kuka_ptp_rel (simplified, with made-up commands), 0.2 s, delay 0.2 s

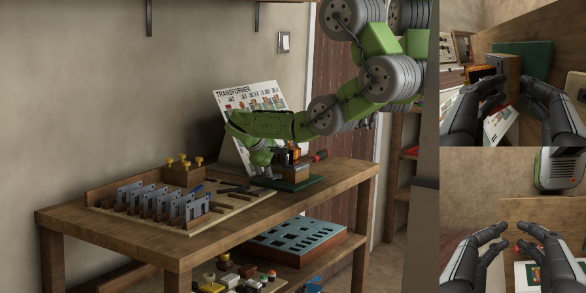R joints 51 -18 69 66 72 -161 -69, 326 -502 137, 0 0 -100, 1 100 0, 14, tips 18 -15 146, 18 15 146, -18 15 147, -18 -15 147. L joints -10 -39 83 40 78 -93 -61, 408 -55 57, -1 -76 -65, 0 65 -76, 22, tips 18 19 146, 18 -19 146, -18 -19 147, -18 19 146. Torso joints 783. Base. Camera -511 1512 536, 57 -79 -22, -81 -59 2

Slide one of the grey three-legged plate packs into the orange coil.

R: GRIP(14.2)
L: PTP_REL {A1 -0.45, A2 0.19, A3 -0.05, A4 -0.03, A5 -0.18, A6 0.36, A7 0.23}
L: GRIP(23.0)
